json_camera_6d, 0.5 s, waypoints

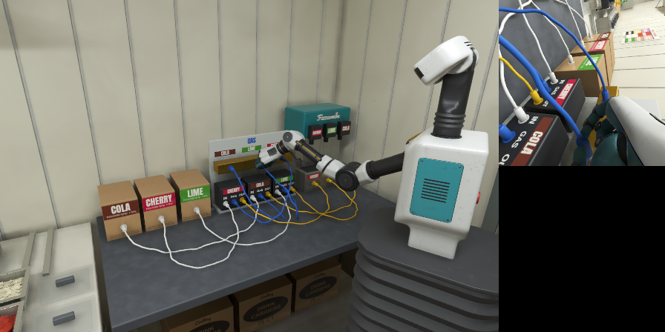R 61 10 1535, -30 51 81, -88 17 -44, 4, tips 18 33 106, 19 59 108, 7 45 62, -10 43 56, -22 42 51. Base. Camera 753, 0 -94 -35
{"arm": {"position": [0.061, 0.010, 1.535], "rotation": [0.357, 0.845, -0.398, -0.884, 0.168, -0.437], "gripper": 0.004, "thumb": [0.018, 0.033, 0.106], "index": [0.019, 0.059, 0.108], "middle": [0.007, 0.045, 0.062], "ring": [-0.010, 0.043, 0.056], "little": [-0.022, 0.042, 0.051]}, "base": [0.000, 0.000, 0.000]}

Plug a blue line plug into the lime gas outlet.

{"arm": {"position": [0.058, 0.007, 1.544], "rotation": [0.365, 0.831, -0.420, -0.883, 0.167, -0.437], "gripper": 0.000, "thumb": [0.019, 0.041, 0.103], "index": [0.020, 0.051, 0.103], "middle": [0.007, 0.045, 0.063], "ring": [-0.010, 0.044, 0.056], "little": [-0.021, 0.041, 0.051]}, "base": [0.000, 0.000, 0.000]}
